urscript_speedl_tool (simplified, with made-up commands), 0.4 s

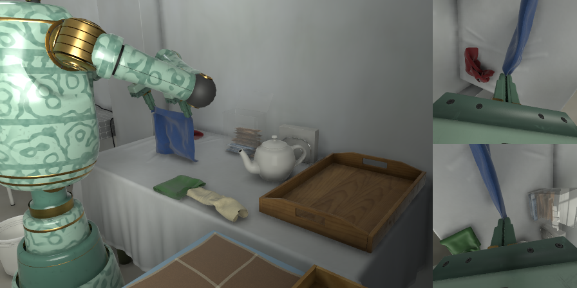R -120 289 1261, 23 94 25, 65 -34 68, 2. L -279 288 1413, 25 94 25, -64 35 -68, 2. Base. Camera 495, -1 31 95, 100 5 0

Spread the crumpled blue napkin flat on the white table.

right: speedl(in_tool([-0.002, -0.137, 0.044, 0.16, 0.00, 0.00]), a=5)
right: rq_move(255)
left: speedl(in_tool([0.002, 0.133, 0.045, -0.15, -0.01, -0.01]), a=5)
left: rq_move(255)
set_base([0.000, 0.000, 0.000])
